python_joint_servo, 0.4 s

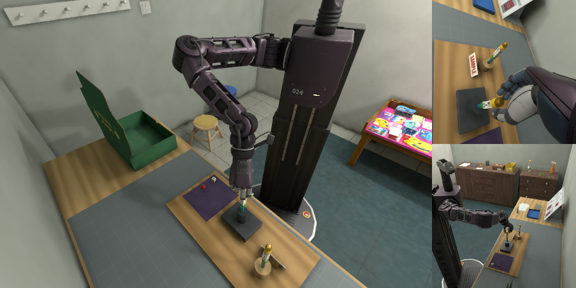R joints 104 37 -125 115 61 -48 68, 470 -83 200, -17 -7 -98, 91 38 -18, 22, tips 12 22 104, 20 57 106, 6 57 105, -8 33 55, -18 33 48. Torso joints 761. Base. Camera 864 35 727, -67 -36 -65, -45 89 -2
arm.servo_j([1.811, 0.648, -2.182, 2.002, 1.065, -0.837, 1.185])
arm.gripper.move(0.022)
arm.move_thumb(0.012, 0.022, 0.104)
arm.move_index(0.020, 0.057, 0.106)
arm.move_middle(0.006, 0.057, 0.105)
arm.move_ring(-0.008, 0.033, 0.055)
arm.move_little(-0.018, 0.033, 0.048)
torso.move(0.761)
base.move(0.000, 0.000, 0.000)

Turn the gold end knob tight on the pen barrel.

arm.servo_j([1.780, 0.685, -2.150, 1.826, 1.692, -0.636, -0.126])
arm.gripper.move(0.023)
arm.move_thumb(0.013, 0.022, 0.104)
arm.move_ring(-0.008, 0.033, 0.056)
arm.move_little(-0.018, 0.033, 0.049)
torso.move(0.760)
